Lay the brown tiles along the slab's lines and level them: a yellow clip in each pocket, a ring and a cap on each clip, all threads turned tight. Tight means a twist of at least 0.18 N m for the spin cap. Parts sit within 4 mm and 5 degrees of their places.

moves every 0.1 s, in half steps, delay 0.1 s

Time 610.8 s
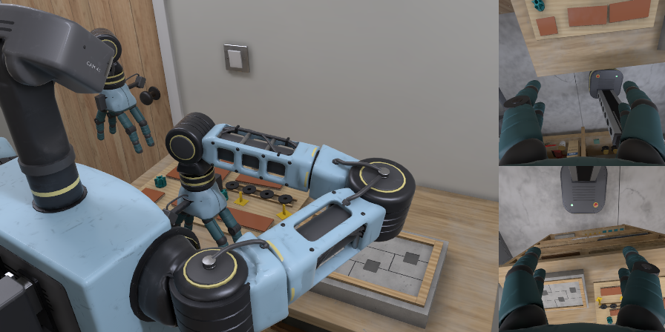C532 R470648424500600500419500558112t519434631i519566631m481566631r481434631e538604390 L417631502500600500581500442112t519566631i519434631m481434631r481566631e350574466

R501500497 L500498496
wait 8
Lt500499500i500501500m500501500r500499500
L501498497t500488500i500512500m500512500r500488500
hold
L501496497t500489500i500511500m500511500r500489500
Lt500489500i500511500m500511500r500489500
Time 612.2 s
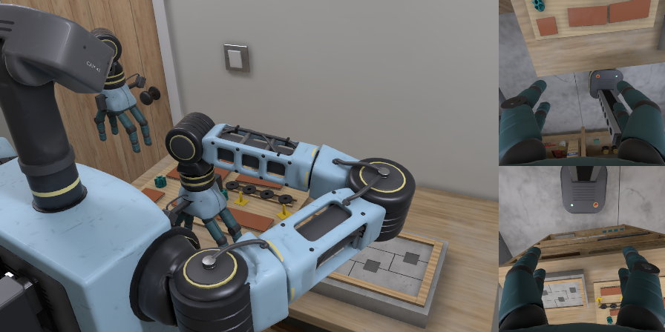C532 R470648424500600500419500558112t519434631i519566631m481566631r481434631e538604390 L417631503500600500581500442096t519555631i519444631m481444631r481556631e350574466

Lt500489500i500511500m500511500r500489500
Lt500489500i500511500m500511500r500489500
Lt500489500i500511500m500511500r500489500
Lt500489500i500511500m500511500r500489500
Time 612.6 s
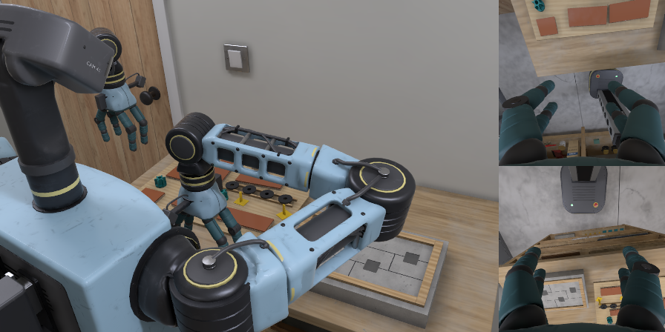C532 R470648424500600500419500558112t519434631i519566631m481566631r481434631e538604390 L417631503500600500581500442072t519543631i519455631m481455631r481545631e350574465

Lt500489500i500511500m500511500r500489500
Lt500488500i500511500m500511500r500489500
L499498494t500488500i500512500m500512500r500488500
L501498493t500487500i500512500m500512500r500488500
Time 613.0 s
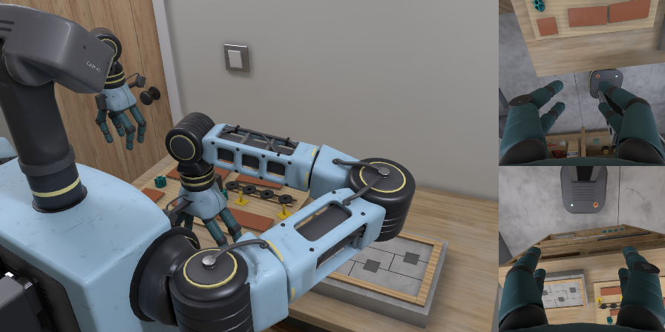C532 R470648424500600500419500558112t519434631i519566631m481566631r481434631e538604390 L417631503500600500581500442046t519529632i519467632m481467632r481533632e350574465

Lt500488500i500513500m500513500r500487500
Lt500494499i500512499m500512499r500488499
Lt500496499i500506499m500506499r500494499
Li500502499
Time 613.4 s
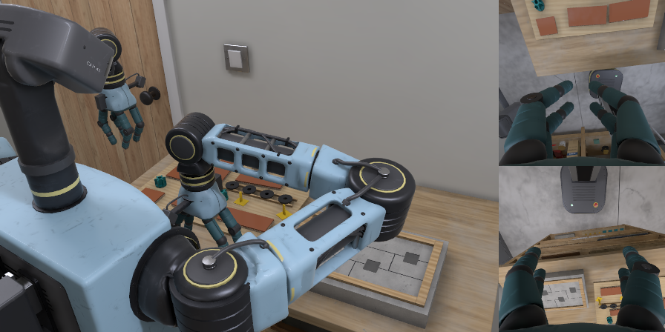C532 R470648424500600500419500558112t519434631i519566631m481566631r481434631e538604390 L417630502500600500581500442020t519517631i519481631m481481631r481519631e350574465

Lt500494499i500506498m500506498r500494498
R500504496 L498502496t500498500i500504499m500504499r500496499
R500516496e500518500 L500516496t500493498i500513496m500513496r500487496e503518501
R500534496e500536500 L500534496t500499500i500502500m500502500r500498500e503536501
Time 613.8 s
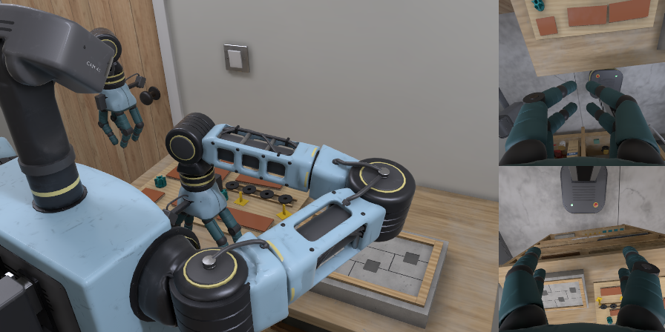C532 R470648424500600500419500558112t519434631i519566631m481566631r481434631e538604390 L417631502500600500581500442012t519513630i519485630m481485630r481515630e350574465

R501548497e500552500 L501548497t500503501i500498502m500498502r500502502e503550501
R501550497e500552500 L501548497e503552501
R501540497e500542500 L501538497e503540501
hold
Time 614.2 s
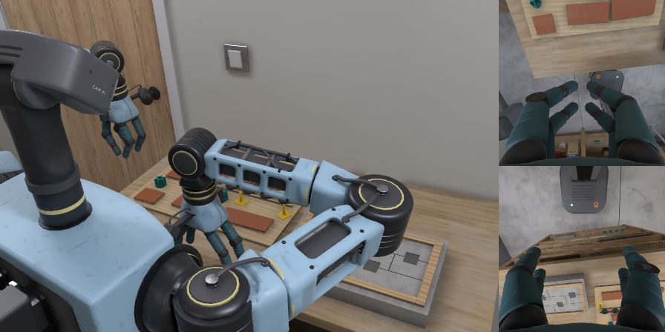C532 R470656423500600500419500558112t519434631i519566631m481566631r481434631e538611390 L417639502500600500581500442012t519515631i519486631m481486631r481514631e350581465

Li500499500m500499500r500501500
L500500496
hold
hold
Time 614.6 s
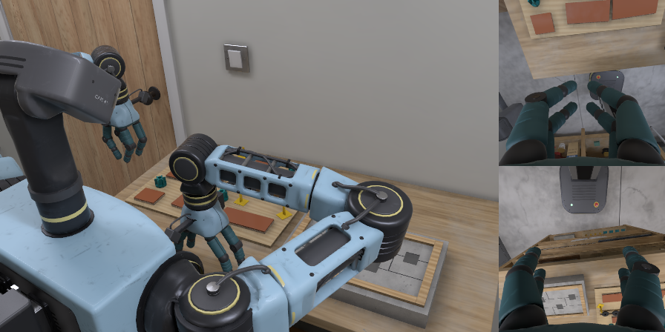C532 R470657423500600500419500558112t519434631i519566631m481566631r481434631e538614390 L417640502500600500581500442014t519515631i519485631m481485631r481515631e350584465

hold
hold
B500501498
B499502492
B499504484
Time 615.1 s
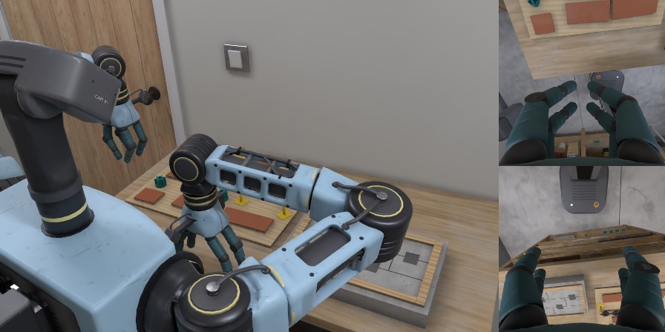C532 R470658423500600500419500559112t519434631i519566631m481566631r481434631e538614390 L418640502500600500581500441014t519515631i519485631m481485631r481515631e350584466

B499507476
B498510469
B498512462
B497513455
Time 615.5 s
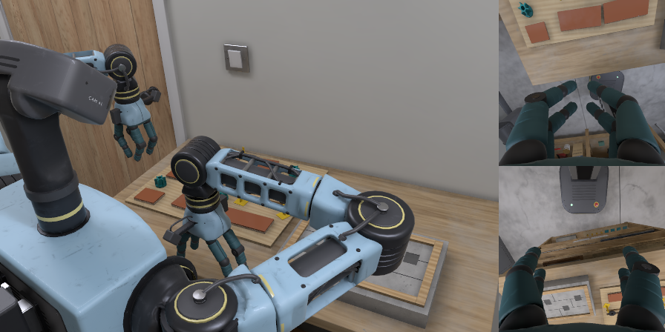C532 R472658421500600500423500564112t519434631i519566631m481566631r481434631e536614384 L425640504500600500577500436014t519515631i519485631m481485631r481515631e354584471

B497515448
R501500497 B497517442
B497519437
L499500498 B497520431
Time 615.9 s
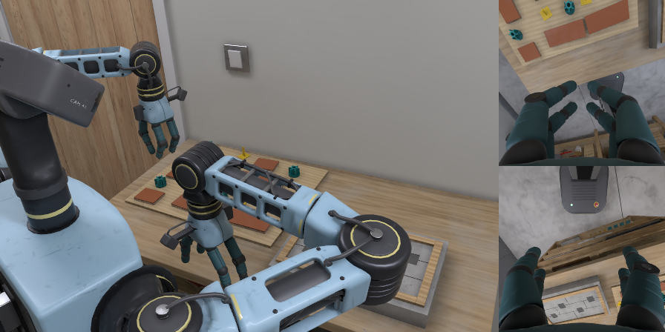C532 R473658416500600500434500575112t519434631i519566631m481566631r481434631e532614370 L439640505500600500566500425014t519515631i519485631m481485631r481515631e364584483

B496521426
B496523422
B496524420
B497525417
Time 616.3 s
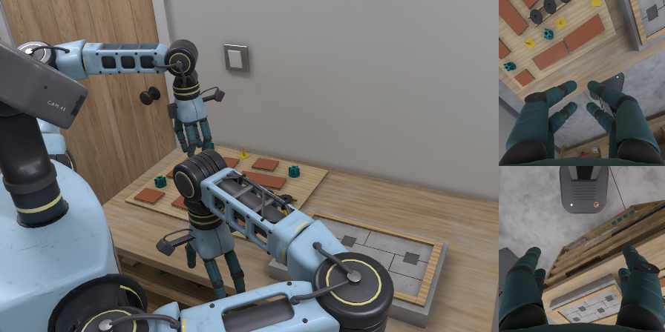C532 R474658409500600500452500588112t519434631i519566631m481566631r481434631e522614352 L460640503500600500548500412014t519515631i519485631m481485631r481515631e381584497

B496525414
B496526412
B496526411
B496526412
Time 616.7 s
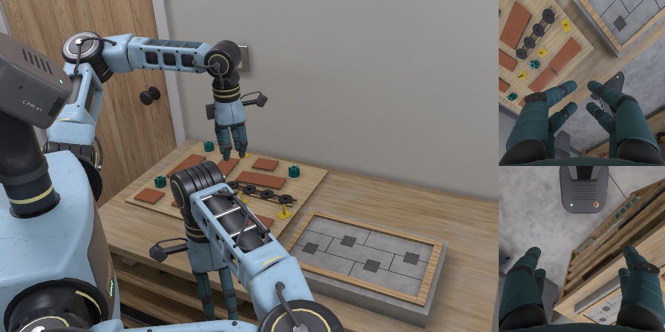C532 R473658401500600500475500597112t519434631i519566631m481566631r481434631e506614334 L483640496500600500525500403014t519515631i519485631m481485631r481515631e404584509

B496526412
B496526414
B497525415
B496524418
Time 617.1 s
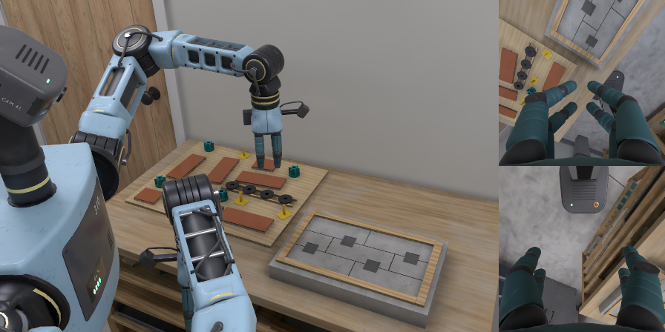C532 R471658394500600500497500600112t519434631i519566631m481566631r481434631e485614320 L501640484500600500503500400014t519515631i519485631m481485631r481515631e431584515

B496523421
B496522425
B497521430
B497519435
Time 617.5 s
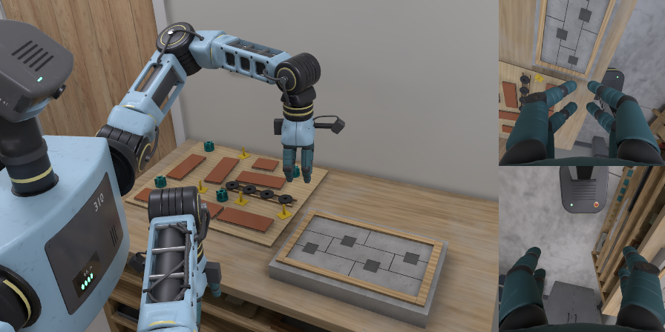C532 R466658387500600500522500598112t519434631i519566631m481566631r481434631e464614312 L518640467500600500478500402014t519515631i519485631m481485631r481515631e456584515

B497517440
B497516446
B497514453
B498512460
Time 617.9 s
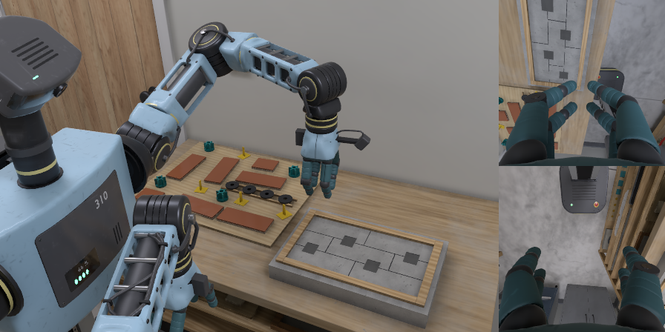C532 R463658383500600500538500592112t519434631i519566631m481566631r481434631e447614310 L527640453500600500462500408014t519515631i519485631m481485631r481515631e474584511

B498510466
B499508473
B499505481
B499503490
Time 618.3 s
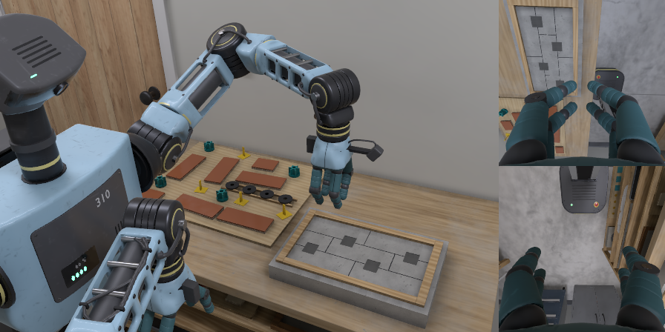C532 R460658382500600500546500589112t519434631i519566631m481566631r481434631e437614310 L531640445500600500454500411014t519515631i519485631m481485631r481515631e484584507

hold
hold
hold
hold
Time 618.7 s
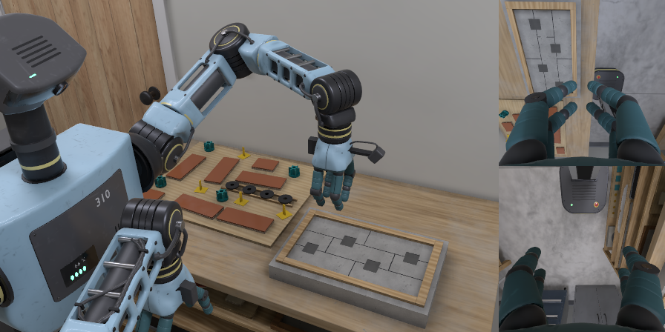C532 R460658381500600500547500588112t519434631i519566631m481566631r481434631e435614310 L531640444500600500453500412014t519515631i519485631m481485631r481515631e486584506

hold
E513501
E540502
E575504
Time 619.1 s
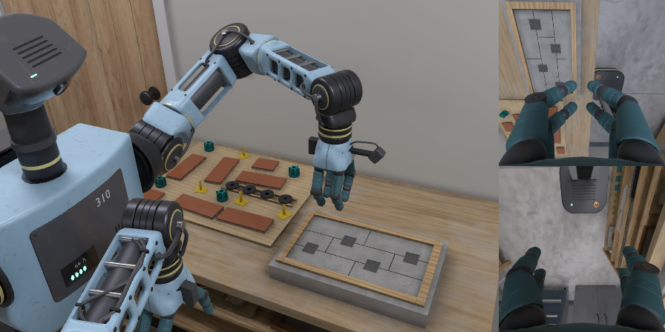C532 R460658381500600500547500588112t519434631i519566631m481566631r481434631e435614310 L531640444500600500453500412014t519515631i519485631m481485631r481515631e486584506

E607505
E628506
E634506
E622506
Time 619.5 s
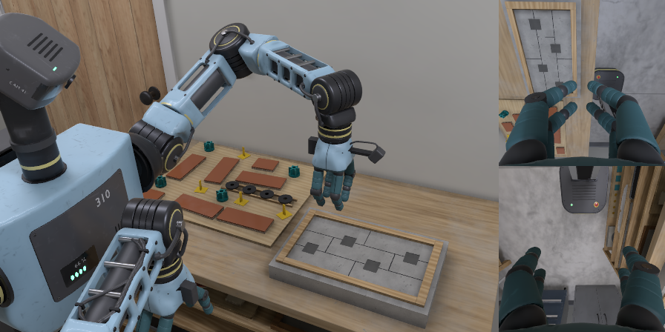C532 R460658381500600500547500588112t519434631i519566631m481566631r481434631e435614310 L531640444500600500453500412014t519515631i519485631m481485631r481515631e486584506

E595504
E558503
hold
hold
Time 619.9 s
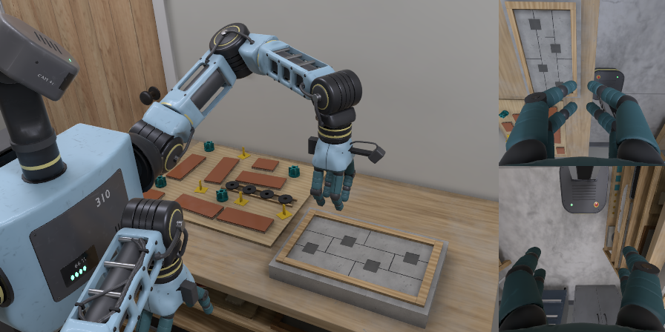C532 R460658381500600500547500588112t519434631i519566631m481566631r481434631e435614310 L531640444500600500453500412014t519515631i519485631m481485631r481515631e486584506

hold
hold
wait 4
L500500500496500500500
L503502499492498498500
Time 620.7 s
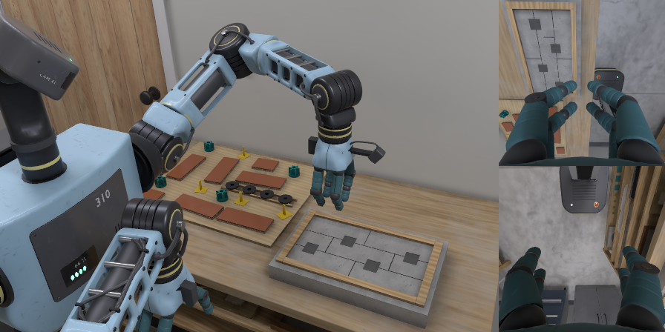C532 R460658381500600500547500588112t519434631i519566631m481566631r481434631e435614310 L531640444500600500453500412014t519515631i519485631m481485631r481515631e486584506

L506504501488498497500
L509506501483498497500
L513508501477498496500
L517512498472498496500
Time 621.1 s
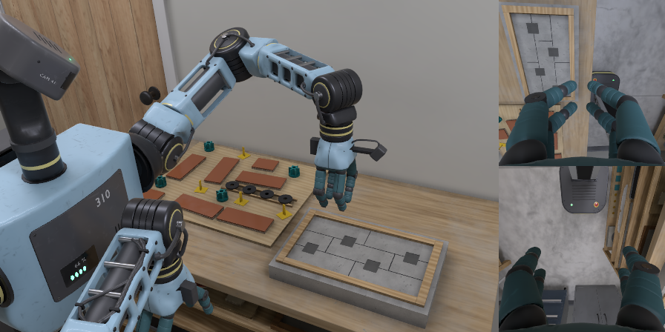C532 R460658381500600500547500588112t519434631i519566631m481566631r481434631e435614310 L533641444501600492453494412014t519515631i519485631m481485631r481515631e486587509

L519514495467496493500e490550533
L522516490463496492500e489558535
L522516485457496491500e486568536
L524516479453498489500
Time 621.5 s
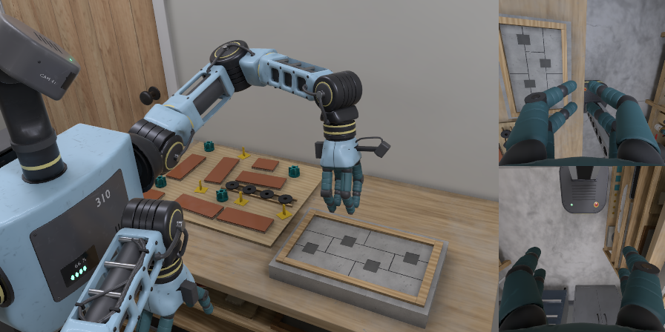C532 R460658381500600500547500588112t519434631i519566631m481566631r481434631e435614310 L536644443504597476455481413014t519515631i519485631m481485631r481515631e484595514

L524516470449498489500
L526514459445498487500
L526512448441498486500e490614513
L524506435438500483500e492620502
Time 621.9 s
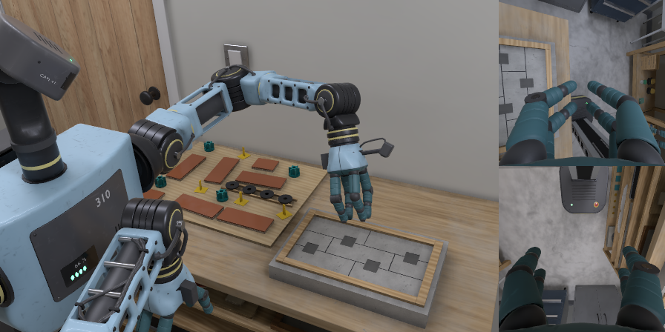C532 R460658381500600500547500588112t519434631i519566631m481566631r481434631e435614310 L542646437511584446453457423014t519515631i519485631m481485631r481515631e482611520

L519498419434500482500e496630486
L518486402429500479500e499638469
L518470386422496475500e501644450
L527450377415488467500
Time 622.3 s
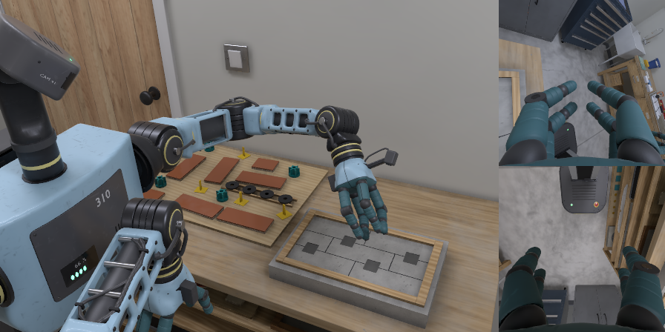C532 R460658381500600500547500588112t519434631i519566631m481566631r481434631e435614310 L546645423518556419448436444014t519515631i519485631m481485631r481515631e481631519

L542434395414472461500e492622435
L554428434417458459500e483594449
L560430484425446461500e473564471
L556436530431438460500e468544488
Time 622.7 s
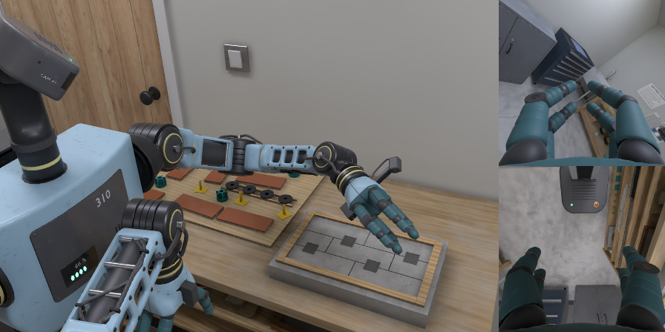C532 R460658381500600500547500588112t519434631i519566631m481566631r481434631e435614310 L553636407535514407440427467014t519515631i519485631m481485631r481515631e481652509

L545438566435436457500e463530500
L526440591436434456500e461522507
L501442609436438451500e462518510
L475446627437438449500e461516512
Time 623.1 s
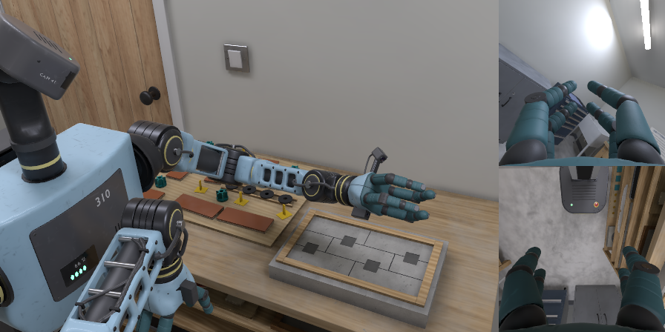C532 R460658381500600500547500588112t519434631i519566631m481566631r481434631e435614310 L563623418564464433433431472014t519515631i519485631m481485631r481515631e475658508

L447452638436440447500e461514512
L418456649434442443500e459514511
L393462660429442438500e462516506
L375468680421438433500e465522496
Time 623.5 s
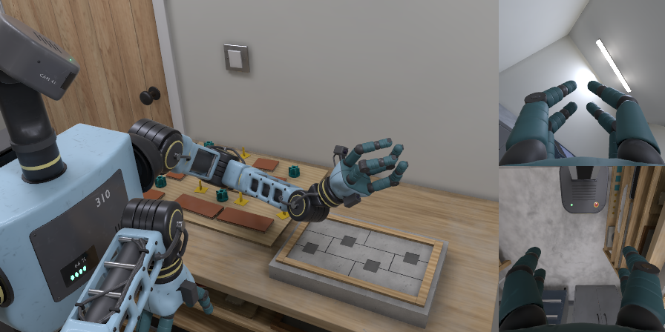C532 R460658381500600500547500588112t519434631i519566631m481566631r481434631e435614310 L554614442564427475423443471014t519515631i519485631m481485631r481515631e468660511

L370472716402428427500e475540472
L385486766370410425500e499568423
L420518782346402434500e531588367
L458568751334410452500e563584324
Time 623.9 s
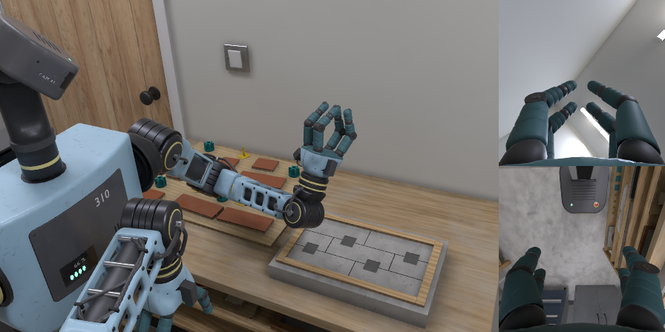C532 R460658381500600500547500588112t519434631i519566631m481566631r481434631e435614310 L534609481526414545417457465014t519515631i519485631m481485631r481515631e462665508

L487620686331430469500e587558298
L506662612330448482500e596522290
L517682547330462489500e597486293
L513676514333468498500e598450316
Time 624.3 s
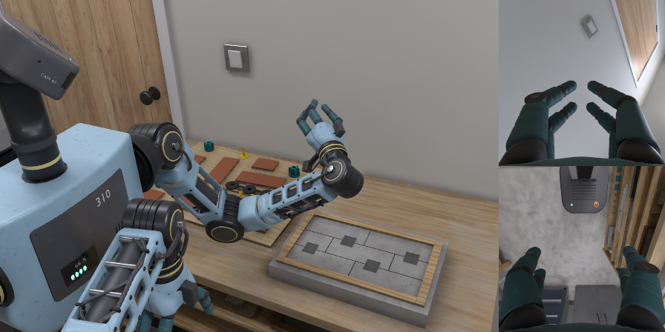C532 R460658381500600500547500588112t519434631i519566631m481566631r481434631e435614310 L531631514483488598420443479014t519515631i519485631m481485631r481515631e473676479

L488642525349470500500e591430368
L447592571377468496500e583424433
L408544618410460484500e579422483
L378508642438450471500e584410507
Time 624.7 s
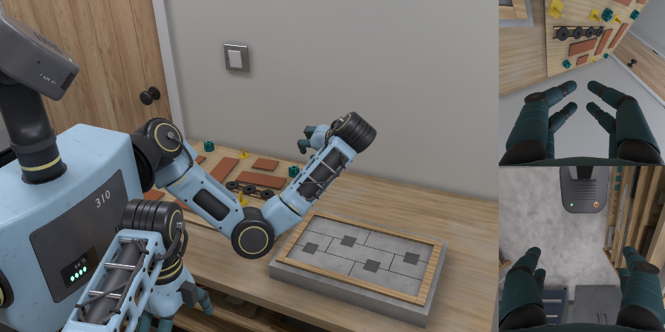C532 R460658381500600500547500588112t519434631i519566631m481566631r481434631e435614310 L527655520467562571420442513014t519515631i519485631m481485631r481515631e488667455

L368492632462440462500e583394509
L370496600476436461500e576382500
L380510567484438468500e565378496
L390528538485444475500e551382495
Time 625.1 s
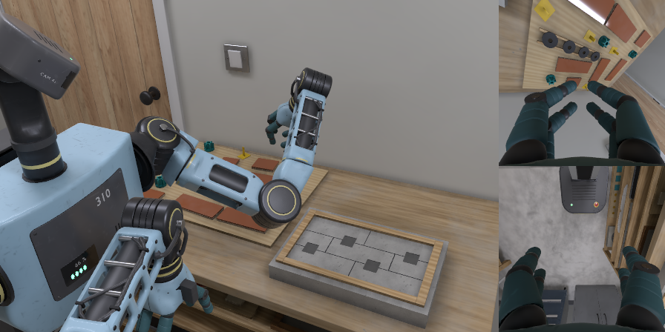C532 R460658382500600500547500588112t519434631i519566631m481566631r481434631e435614310 L507655540464584541408462496014t519515631i519485631m481485631r481515631e502651456

L403544515482450483500e540384498
L417554496482456487500e530388501
L436560479478464490500e521392503
L457558466479470488500e513400498
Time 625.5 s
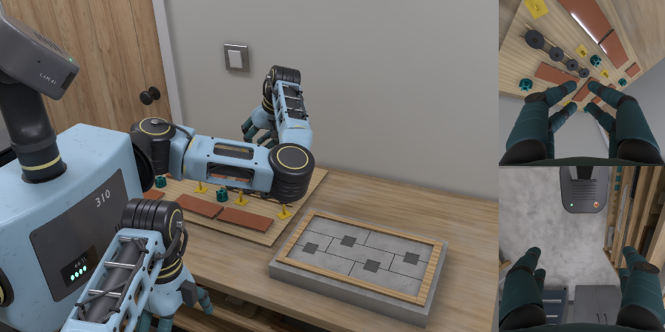C532 R460658381500600500547500588112t519434631i519566631m481566631r481434631e435614310 L492663541465591522408470474014t519515631i519485631m481485631r481515631e510631455

Re498498499 L484552456482474483500e506404497
L509540452487476479500e500410493
L531528451489476475500e494414490
L547512455493478473500e491424483
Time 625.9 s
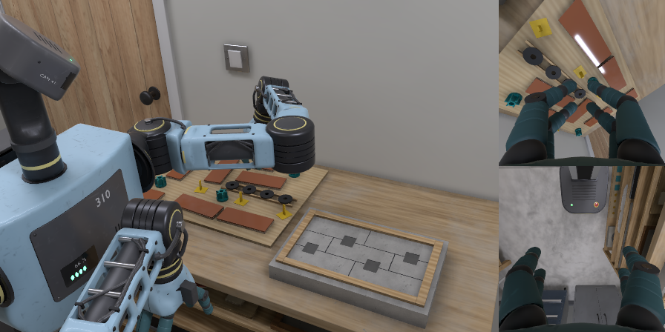C532 R460658381500600500547500588112t519434631i519566631m481566631r481434631e435614310 L490672534472596507410477463014t519515631i519485631m481485631r481515631e511615454

L555502458495478469500e487430486
L555492465497478468500e486438485
L552488470496480470500e486444485
L545486475498482476500e486456488
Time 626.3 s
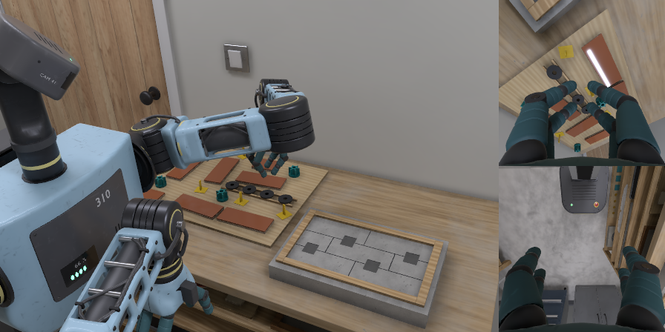C532 R460658381500600500547500588112t519434631i519566631m481566631r481434631e435614310 L500673527488599502413490452014t519515631i519485631m481485631r481515631e510603452

L534486481498486480500e489468491
L524488486499490486500e492478491
L514492492499494490500e495486497
hold
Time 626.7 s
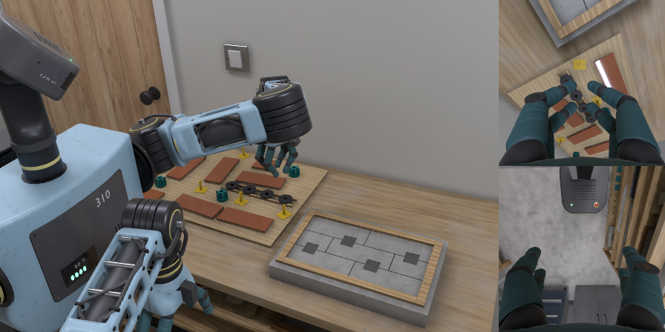C532 R460658381500600500547500588112t519434631i519566631m481566631r481434631e435614310 L506671524499600501416499445014t519515631i519485631m481485631r481515631e507596450

L499498497
hold
hold
L497520501
L496546502500498500500
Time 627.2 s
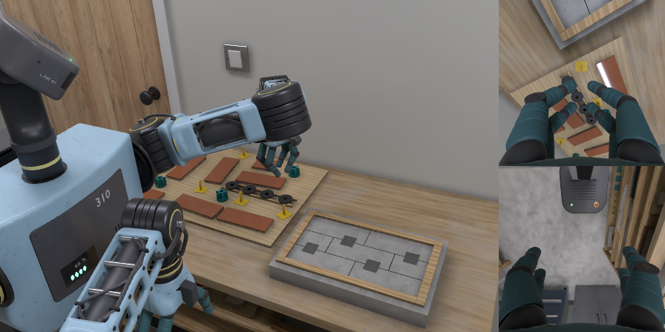C532 R460658381500600500547500588112t519434631i519566631m481566631r481434631e435614310 L507671524500600500417500444014t519515631i519485631m481485631r481515631e507595450

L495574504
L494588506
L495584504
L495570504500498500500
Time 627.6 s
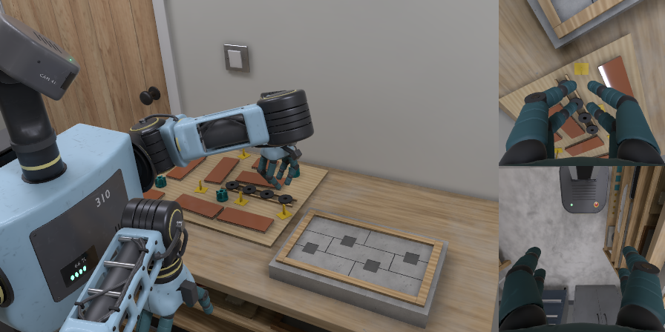C532 R460658381500600500547500588112t519434631i519566631m481566631r481434631e435614310 L507683525500600500417500444014t519515631i519485631m481485631r481515631e509600453

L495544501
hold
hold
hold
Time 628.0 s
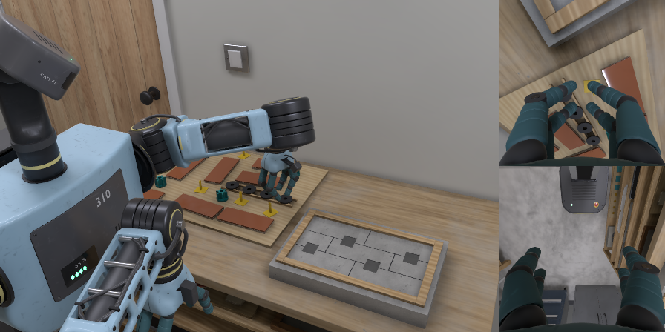C532 R460658381500600500547500588112t519434631i519566631m481566631r481434631e435614310 L507690525500600500418500443014t519515631i519485631m481485631r481515631e510604455

hold
L483490520
L470484540
L458478557e502494557
L458478557
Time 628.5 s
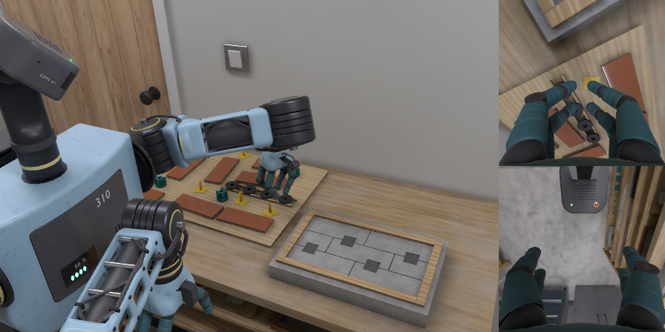C532 R460658381500600500547500588112t519434631i519566631m481566631r481434631e435614310 L505689528500600500418500443014t519515631i519485631m481485631r481515631e511604458

L468484539
hold
L493496505
hold
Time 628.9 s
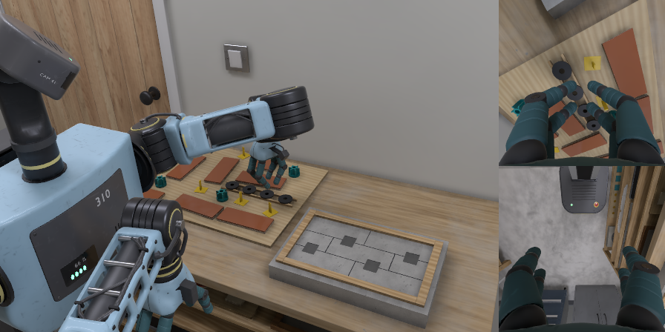C532 R460658382500600500547500588112t519434631i519566631m481566631r481434631e435614310 L499687535500600500418500443014t519515631i519485631m481485631r481515631e511603465

hold
hold
L491508483500496500500
L485518466500490500500
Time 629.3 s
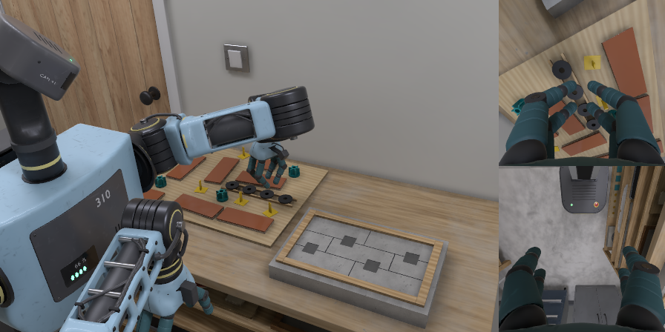C532 R460658381500600500547500588112t519434631i519566631m481566631r481434631e435614310 L499687535500600500418500443014t519515631i519485631m481485631r481515631e511603465

L483522458500488500500
L484522463500488500500
L489518475
L494518487
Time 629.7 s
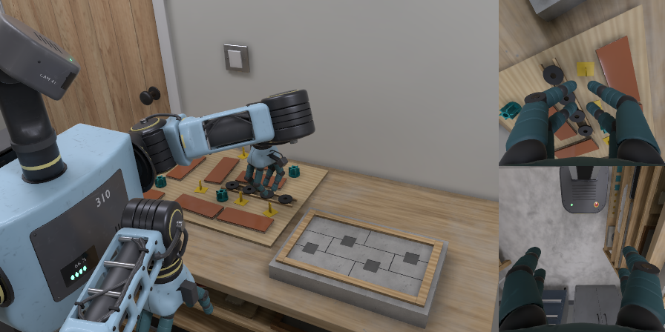C532 R460658381500600500547500588112t519434631i519566631m481566631r481434631e435614310 L498689530500600500421500439014t519515631i519485631m481485631r481515631e511603461

L496522495
L498528499
L498534499
L498538499
